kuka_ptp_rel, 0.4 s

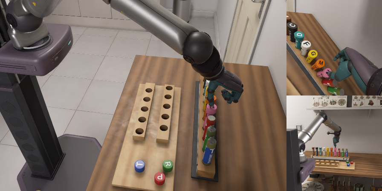R joints 21 58 4 57 30 40 -60, 744 -143 163, 0 -1 -100, 93 36 -1, 28, tips 15 17 124, 15 77 126, 7 43 73, -10 40 64, -21 39 58. Torso joints 776. Base. Camera 613 -753 685, -14 74 -65, 98 18 -1

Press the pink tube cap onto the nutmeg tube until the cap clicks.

PTP_REL {A1 0.41, A2 1.79, A3 0.92, A4 0.62, A5 0.29, A6 -2.18, A7 -1.42}
GRIP(28.1)
